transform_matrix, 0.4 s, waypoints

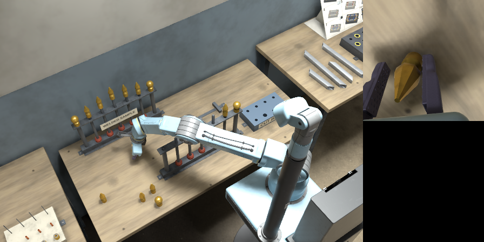R 662 419 31, 14 31 -94, 91 -41 0, 43. Base. Camera -380 672 1562, 55 -28 -79, -52 -85 -6
matrix: 0.382 0.914 0.139 0.662 0.858 -0.407 0.312 0.419 0.342 0.000 -0.940 0.031; gripper: 0.043
base: 0.000 0.000 0.000

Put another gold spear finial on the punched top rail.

matrix: 0.382 0.914 0.139 0.661 0.858 -0.407 0.313 0.420 0.342 0.000 -0.940 0.027; gripper: 0.003
